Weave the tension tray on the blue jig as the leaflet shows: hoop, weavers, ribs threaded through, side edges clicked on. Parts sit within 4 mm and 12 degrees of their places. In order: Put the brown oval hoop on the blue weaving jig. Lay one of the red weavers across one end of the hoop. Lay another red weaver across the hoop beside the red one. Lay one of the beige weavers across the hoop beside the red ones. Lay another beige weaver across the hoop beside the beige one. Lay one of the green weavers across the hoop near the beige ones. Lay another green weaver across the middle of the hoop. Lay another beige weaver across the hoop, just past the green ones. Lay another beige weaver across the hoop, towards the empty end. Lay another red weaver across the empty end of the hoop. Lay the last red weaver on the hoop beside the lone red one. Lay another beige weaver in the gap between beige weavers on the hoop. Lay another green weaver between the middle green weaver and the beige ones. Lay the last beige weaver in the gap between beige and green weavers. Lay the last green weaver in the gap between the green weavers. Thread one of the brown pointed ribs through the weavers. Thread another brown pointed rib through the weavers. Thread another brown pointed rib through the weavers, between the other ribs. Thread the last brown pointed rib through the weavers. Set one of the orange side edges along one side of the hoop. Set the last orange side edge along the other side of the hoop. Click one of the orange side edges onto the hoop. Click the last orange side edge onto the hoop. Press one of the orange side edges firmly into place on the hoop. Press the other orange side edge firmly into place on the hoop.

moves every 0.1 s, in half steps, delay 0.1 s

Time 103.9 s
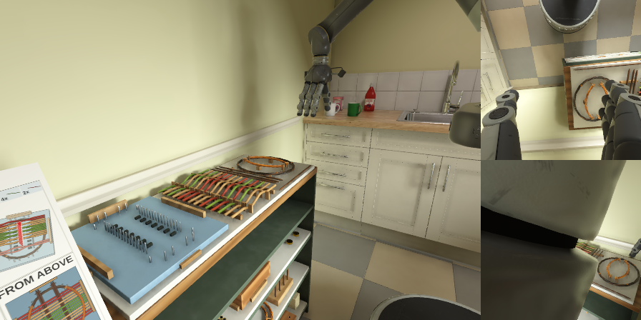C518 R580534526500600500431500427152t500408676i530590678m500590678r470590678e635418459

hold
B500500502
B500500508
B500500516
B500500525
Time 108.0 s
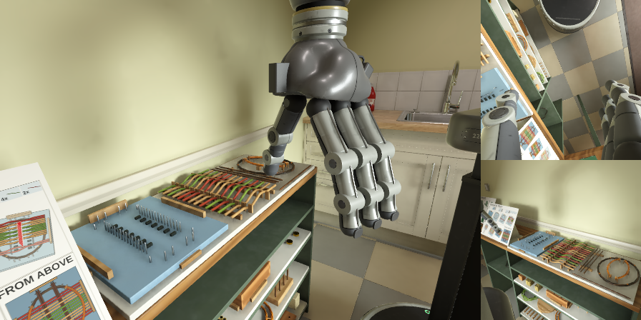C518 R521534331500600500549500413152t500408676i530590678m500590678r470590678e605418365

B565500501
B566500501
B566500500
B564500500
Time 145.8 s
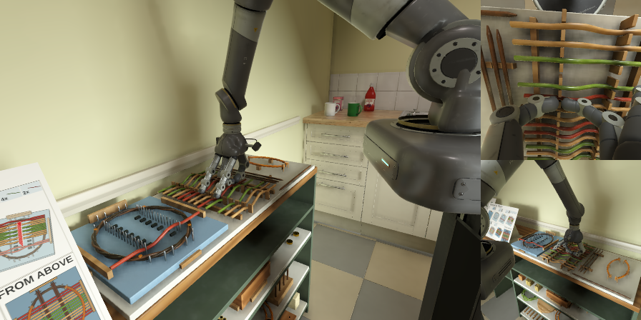C518 R492585455499600499443498418004t500484658i530625657m500511659r470625657e524437405

R490500483500502500500m500505503
R495490489498506501500
R498480494498512501500m500505503
R500476497497528502500m500501501
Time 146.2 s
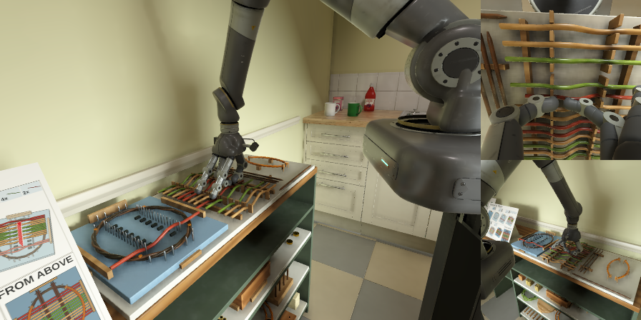C518 R491584452498600498440498420008t500484658i530625657m500515661r470625657e523436403

R499480496496544505500m500498499
R498490494499554506500
R497498490503560505500
R493502487508568504500m500499499e479500451
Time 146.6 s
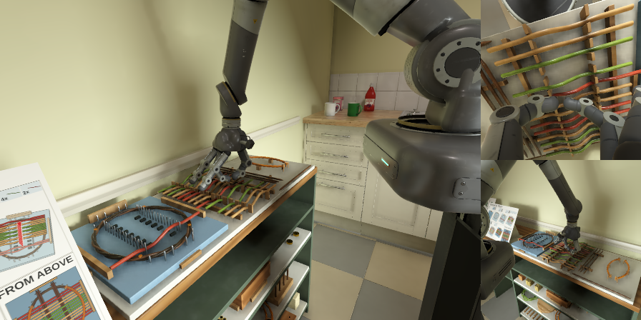C518 R490581451495600498420495440007t500484658i530625657m500515661r470625657e524434400

R492502486510576503500e470506438
R490502485510580503500e465512431
R490502485508580501500e460520423
R490504485509578499500e454532415
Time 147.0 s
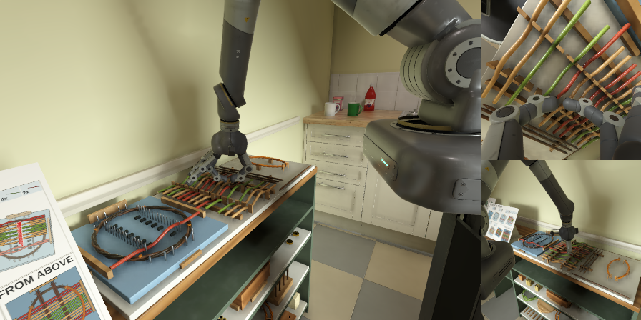C518 R488581448494599509400494501006t500484658i530625657m500514660r470625657e518435387

R487504485509574499500e454542412
R489510488509562499500
R491516491506548498500
R495522496503526498500
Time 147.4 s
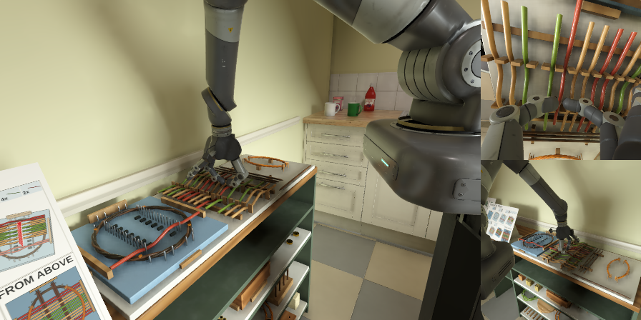C518 R486582446501599516412493547006t500484658i530625657m500514660r470625657e509443370

R498526501
R500518500
hold
hold
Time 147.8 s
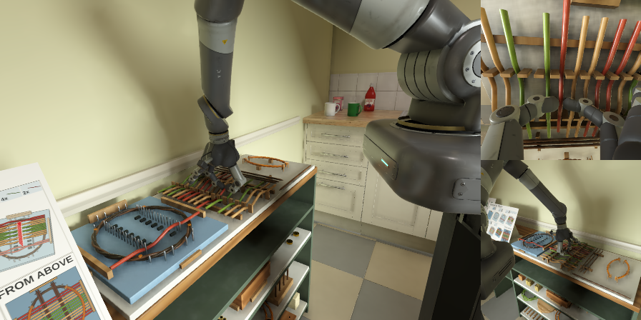C518 R486587445504599517418494557006t500485658i530625657m500514660r470625657e505449367

hold
hold
hold
Rt500502500m500497500
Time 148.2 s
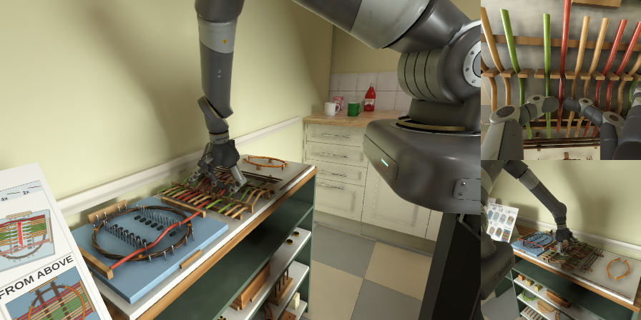C518 R486587445504599517418493556006t500484658i530625657m500514660r470625657e505449367

Rt500505500m500495500
Rm500495500
Rt500500499m500498499
Rt500501498i500496503m500495496r500496504
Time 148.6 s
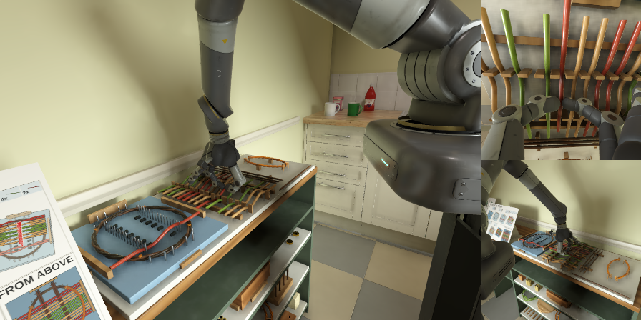C518 R486587445503599517418493556002t500487659i530625657m500512661r470625657e505449367

Ri500493506r500493506
Rt500503498i500492506m500495497r500493506
Ri500493505r500495504
Ri500493505r500495504
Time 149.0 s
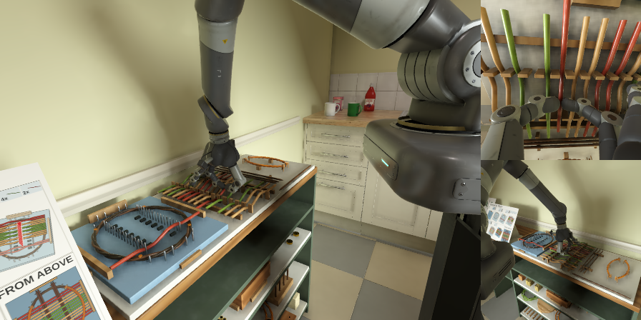C518 R486587445503599517418493556002t500486658i530619662m500511659r470619662e505449367

Rt500503499r500495503
Ri500496503r500496503
R500492500i500497502r500497502
R500480500r500495503
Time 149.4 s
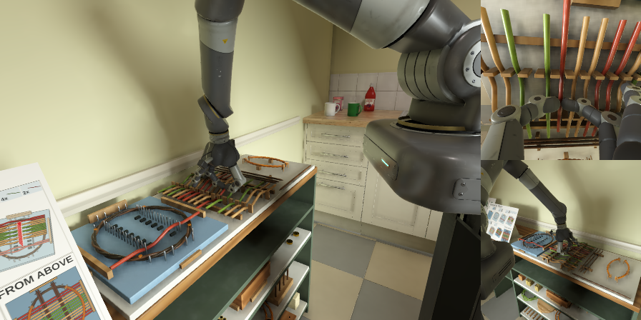C518 R486587445503599517418493556001t500486658i530612667m500511659r470614665e505448367

R500466500i500498502m500495498r500496502
R499456498t500504498i500496503m500494498r500495503
R495446489500488500500i500494504m500494497r500495503
R489442478501470502500t500505497m500493496r500493504
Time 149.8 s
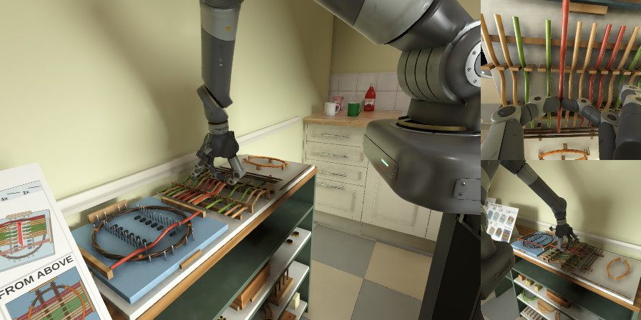C518 R485578445503598517417493555001t500486658i530608669m500511660r470608669e508444365

R479456461501448502500t500506497i500495503m500492496r500492504e542444487
R472480444501428502500i500494503r500492504e544448500
R463496435502414503500e547450521
R464500432502410503500i500495502r500495502
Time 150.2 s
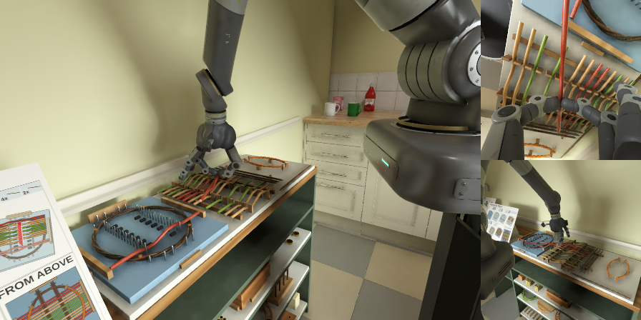C518 R480571435493598517401491513001t500487658i530601673m500511660r470599674e517432364

R464500432500410503500i500495502r500497502
R461500432498408504500
R461500432496406505500
R461498432496408505500
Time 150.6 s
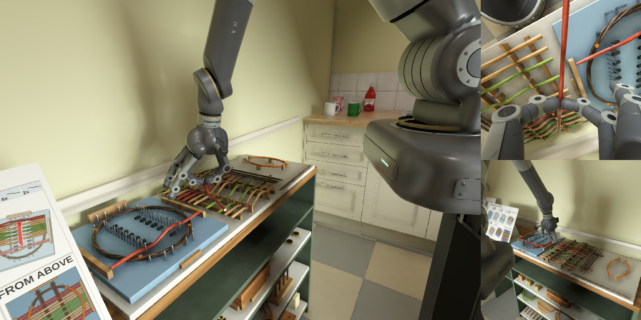C518 R471571419481598508417489445001t500487658i530596675m500511660r470596676e526424373

R461498432496408505500e513498549
R461502432495408503500
R460504430494406502500
R459502433494408502500
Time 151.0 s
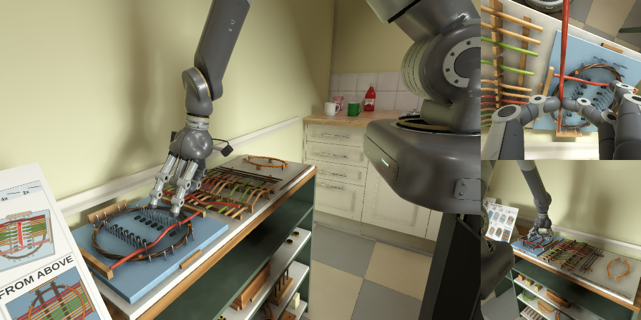C518 R463571404479597491474486404001t500487658i530596675m500511660r470596676e529423384

R459500433494408502500
R460502430493408500500
R459502433494408499500e468542535
R461504435494412499500e469550549
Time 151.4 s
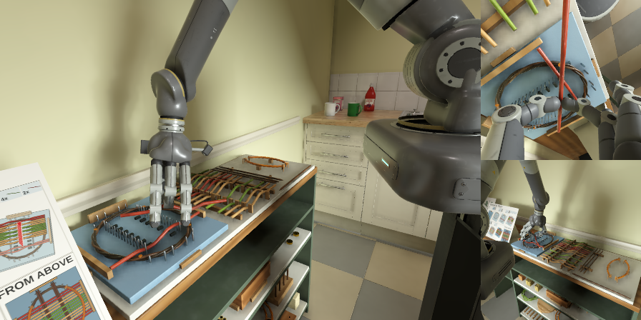C518 R454571388491597476544482412001t500487658i530596675m500511660r470596676e525429391

R466512446494428499500e469556549
R474524460497446500500e469558539
R485532476500466500500e476548532
R495530489e487536529
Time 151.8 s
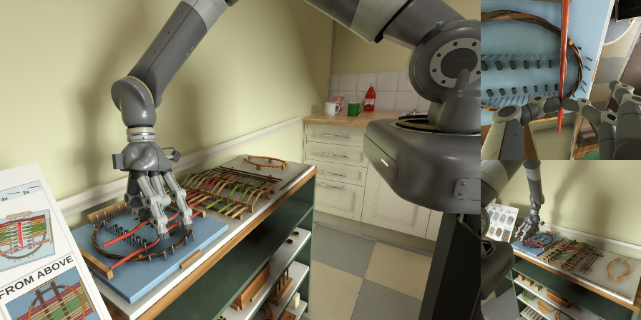C518 R447575377505596473581480445001t500487658i530596675m500511660r470596676e518441400

R499518498498498501500e496518518
Re499506506
hold
R502500499
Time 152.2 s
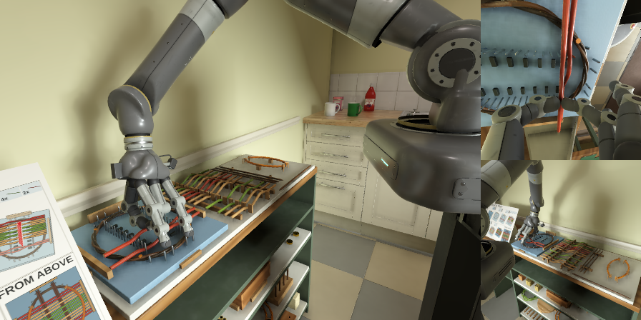C518 R447578376506596472583480448001t500487658i530596675m500511660r470596676e516446404

hold
hold
hold
R501510502498504501500
R500518503497506502500e502516523
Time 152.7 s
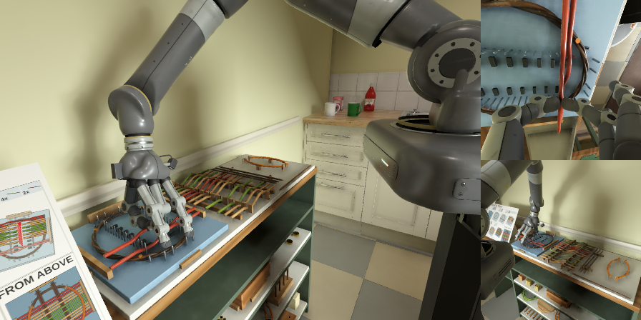C518 R447578376506596472583480448001t500487658i530596675m500511660r470596676e516445404

R501520504495504503500e503520532
R503518505e503516528
R505510507498502501500e505510521
R506504505e507506517
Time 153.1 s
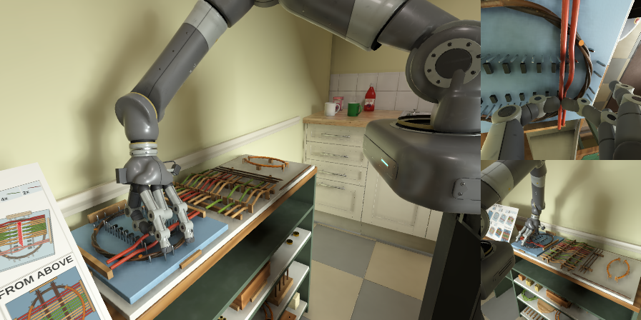C518 R447582377504595470582480446001t500487658i530596675m500511660r470596676e516449409

hold
hold
hold
Rt500504497i500499501m500494497r500499500
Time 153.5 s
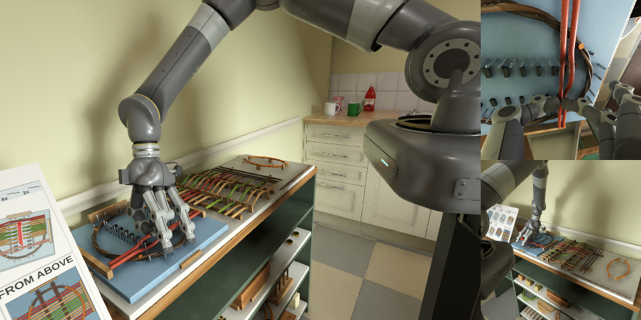C518 R448583378503595469581480445001t500487658i530596675m500511660r470596676e517450411

Rt500502499i500499500m500498499
Rt500499500i500500499m500501500r500501500
Rt500498500i500501500m500502500r500501500
Rt500497500i500501500m500503500
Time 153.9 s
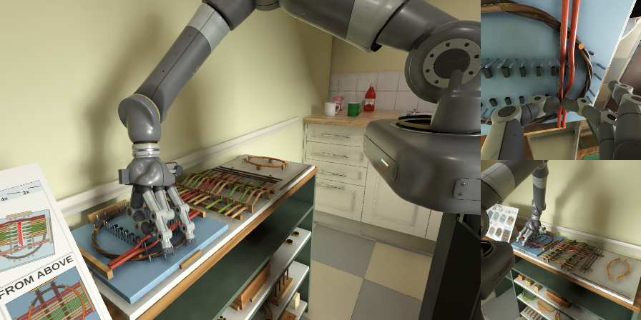C518 R448583378503595470581480445001t500486658i530595676m500511660r470595676e517450411

Rt500498500i500509496r500508496
Ri500517491r500517490
Ri500517490r500517490
R500496500i500515489r500516489
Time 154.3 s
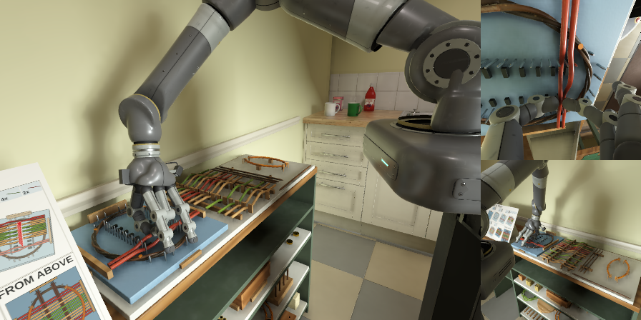C518 R448583378503595470581480445006t500484658i530604672m500513660r470603672e517450411

R500486500i500511491r500513490e507498510
R501474502i500510492r500510492e516492516
R506460505500506500500e524476510
R514452510500518500500r500503497
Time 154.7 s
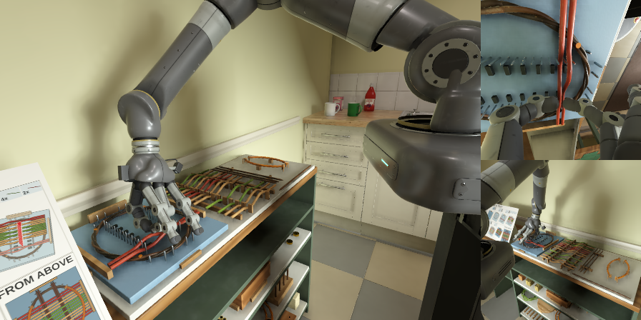C518 R448580378503595470581480445006t500484658i530621660m500513660r470621660e519449413

R530462525502540499500i500502499
R547480538503560498500r500501499
R555492546503574498500
R561496550502580496500
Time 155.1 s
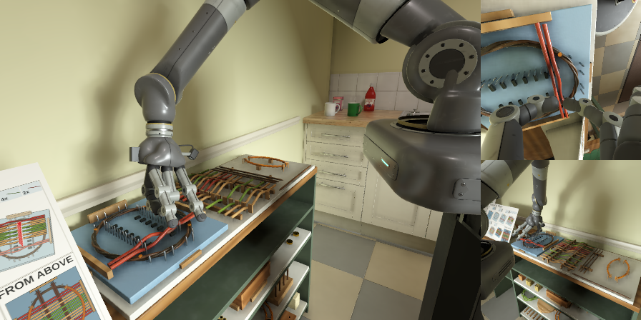C518 R454572383495596471562480424006t500484658i530625657m500513660r470624657e528437413

R565498552501586494500i500501499
R570500556501592494500
R571500558501596494500
R571500558501596494500i500502498
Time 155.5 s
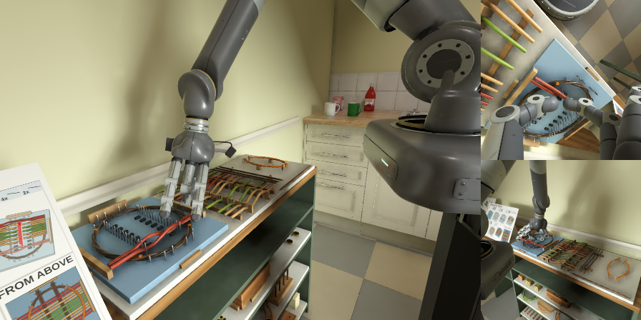C518 R468572395482596481501480402006t500484658i530623658m500513660r470624657e539425408

R571500558499596496500
R572500559498596494500
R571500558498596494500
R568500557497596495500
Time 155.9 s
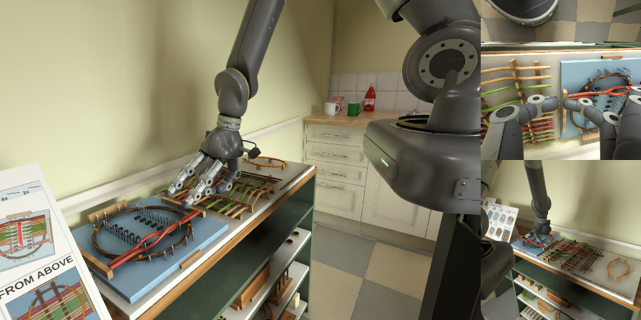C518 R484572409476597496433480428006t500484658i530623659m500513660r470624657e545417400

R569500559497594495500
R570500560497594495500
R568500557496596498500
R565504557496592498500e479502468
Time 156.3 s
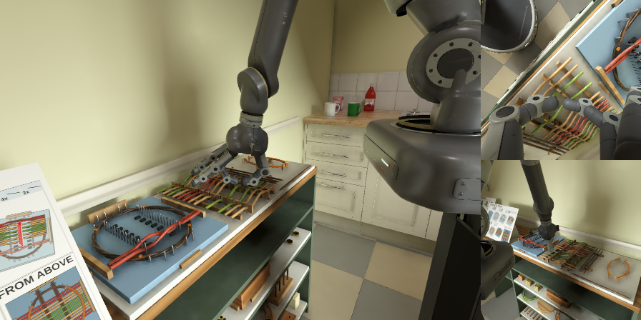C518 R498572420480598507403481484006t500484658i530623659m500513660r470624657e546414392

R557520548496578498500e467514489
R543540536497560500500
R525554521499534498500
R509556509
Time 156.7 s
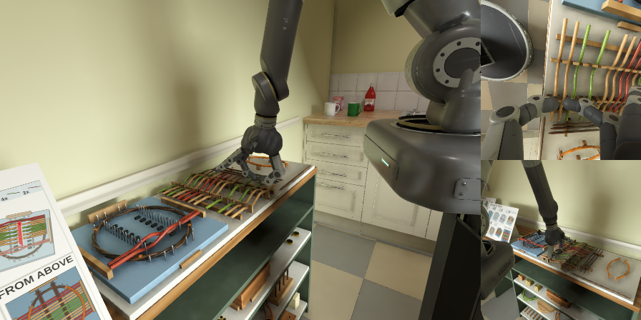C518 R511574432488598515414482547006t500484658i530623659m500513660r470624657e542416392

R500546500
R499534498
R499516498
hold
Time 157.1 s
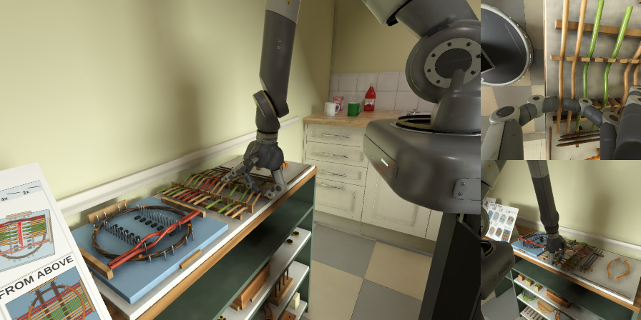C518 R514586434490598515418483555006t500484658i530623659m500513660r470624657e538423402

hold
R497502500500500500500
hold
hold
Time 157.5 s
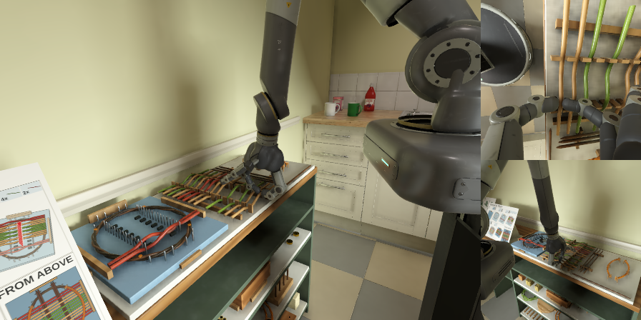C518 R514587434490598516419483556005t500484658i530623659m500512659r470624657e538423403

Rm500502502
Rt500505500i500502498m500497502
Rm500496501
R500502500t500505500m500496501
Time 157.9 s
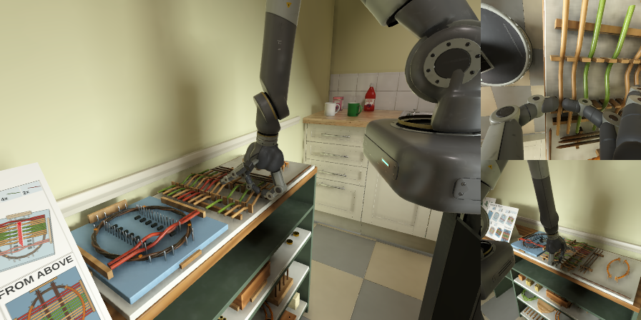C518 R513586434490598516419482556004t500485658i530623659m500512659r470624657e538423403

Rt500501498m500499499
Rt500502497i500500499m500496497r500496504
Ri500498502r500493506
Rt500503498i500497502m500495498r500493506
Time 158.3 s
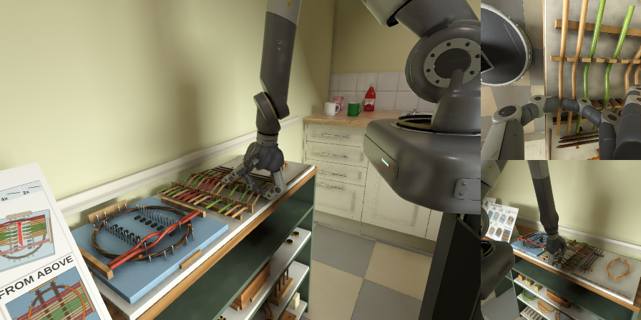C518 R513586434490598516419482555001t500487658i530621660m500511659r470624657e538423403

Ri500498502m500494498r500494505
Ri500497502r500493505
Rt500504498i500498501m500493497r500493505
R500498500i500498501m500492497r500494504
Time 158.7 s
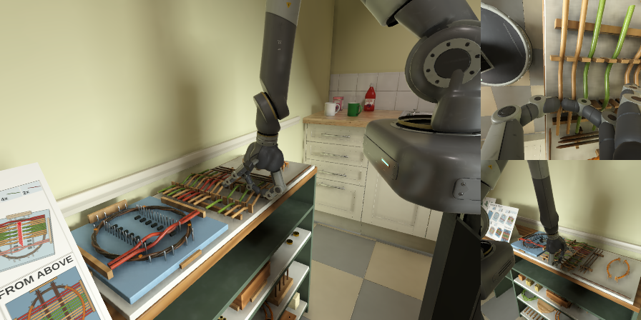C518 R513587434490598516419482555001t500487658i530614666m500511659r470616665e538423403

R500488500t500505498i500499500m500492496r500492505
R499476498i500501499m500491496r500492505
R500462497i500502499r500492505
R497452495t500505497r500493504
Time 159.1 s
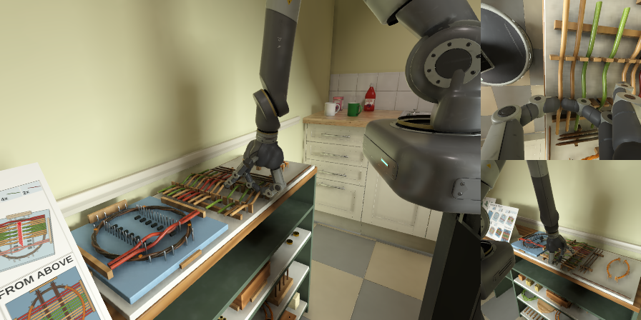C518 R513584434490598516419483555001t500487658i530605672m500511660r470606671e539422400

R486446490
R474448481e502478424
R454466467500500497500i500501499m500492495r500497501e490490431
R436484455501500494500e472506434
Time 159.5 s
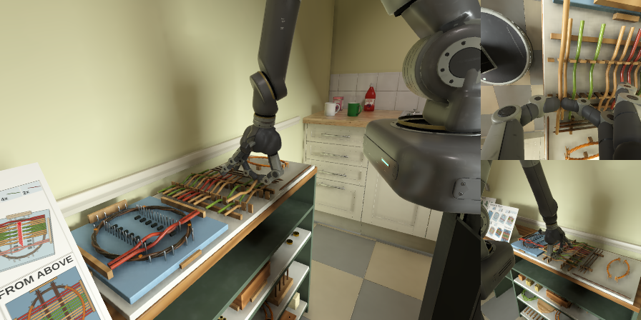C518 R510573431489598515419482555000t500487658i530608670m500510660r470600674e541415386

R424496446501500494500
R421500441501500494500r500497501
R420502439501500494500
R418502441502500496500
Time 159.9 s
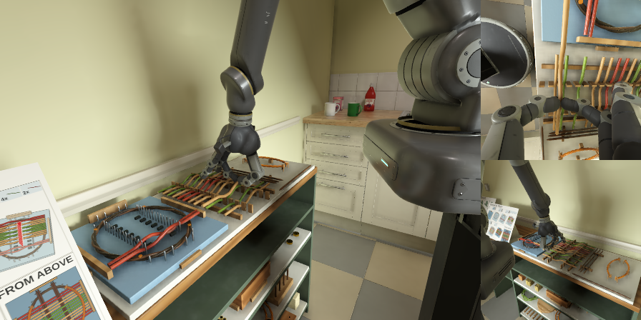C518 R495571420493599516418485556000t500487658i530604673m500510660r470597675e533418370

R418502441502500496500
R418502441500500497500
R419500442500500497500
R419500442499500496500
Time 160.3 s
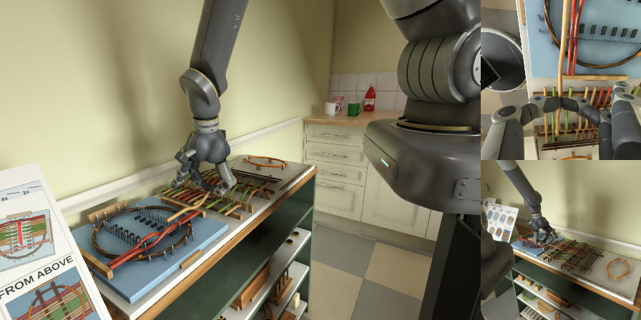C518 R477571407497599517418488556000t500487658i530604673m500510660r470595676e525425356

R421502441
R424504446500500497500
R437510454
R453518465499498498500
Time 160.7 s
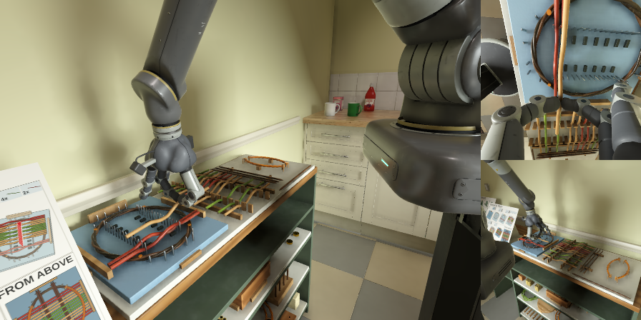C518 R461571396500599517418490556000t500487658i530604673m500510660r470595676e519433346

R472524481
R489526495500500500500
R499516498
hold
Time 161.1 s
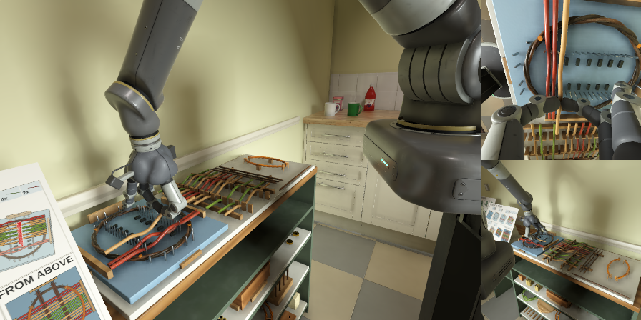C518 R452576389502599517417492556000t500487658i530604673m500510660r470595676e514440343

hold
R501500502
hold
Ri500504497m500491494
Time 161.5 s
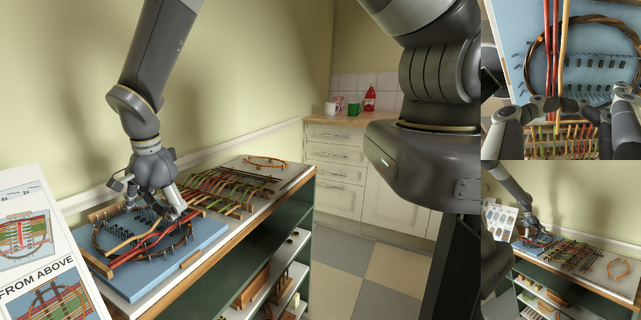C518 R452577389501599517417491556000t500487658i530604673m500510660r470595676e514440343

hold
hold
Ri500503499r500506497
Ri500503499
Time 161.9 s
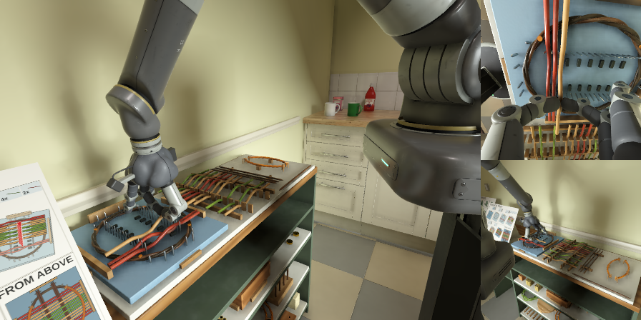C518 R452577389501599517417491556000t500487658i530602674m500510660r470595676e514440344

Rr500506497
Ri500502499r500506497
Ri500502499r500506497
Rr500506497
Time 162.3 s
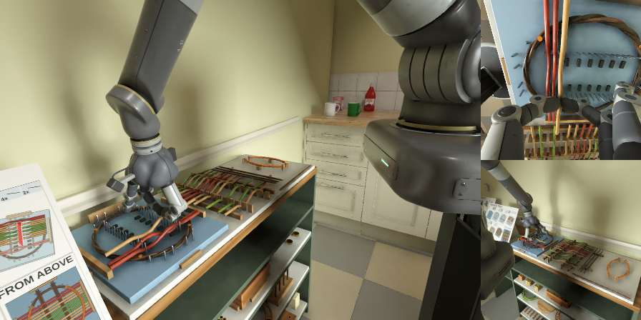C518 R452577389501599517417491556000t500487658i530605672m500510660r470601673e514440344

Ri500502499r500506496
Ri500502498r500506496
hold
hold
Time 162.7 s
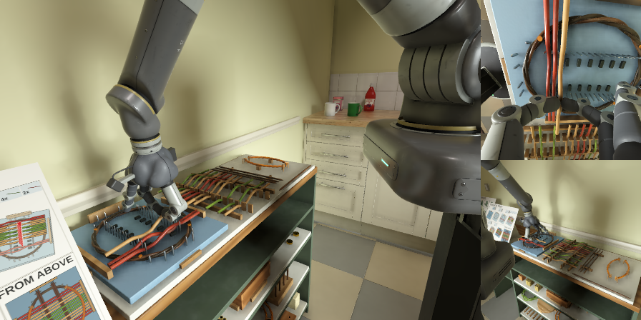C518 R452577389501599517417491556000t500487658i530606671m500510660r470609668e514440344

R500510500503500498500
R499520498505498497500
R498522497
R498518497503500498500
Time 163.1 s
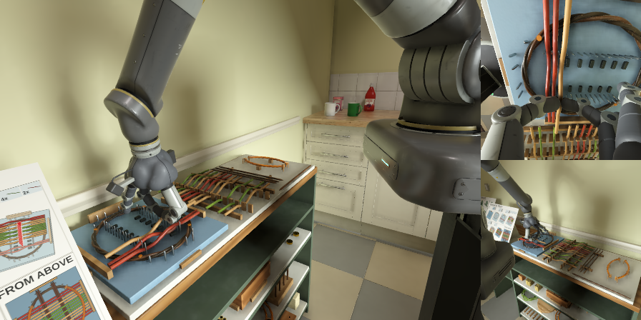C518 R452579389502598519417491555001t500487658i530608670m500511660r470611667e513442342

R497508495
R496504491
hold
hold
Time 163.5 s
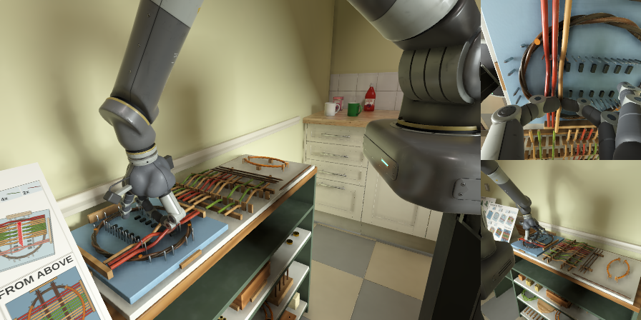C518 R451581388503598520417492555001t500487658i530608670m500511660r470611667e512445340

Rt500504498i500504497m500493496r500504497
Rt500501499i500501499m500497499r500501499
Rt500499500i500499501m500501500r500499501
R499500498t500498500m500502500
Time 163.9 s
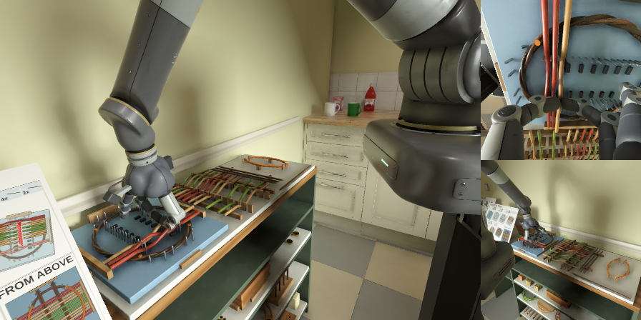C518 R451581388503598520417491555001t500487658i530609669m500511660r470613666e512445340

Rt500498500
hold
hold
Rt500499500
R501498502
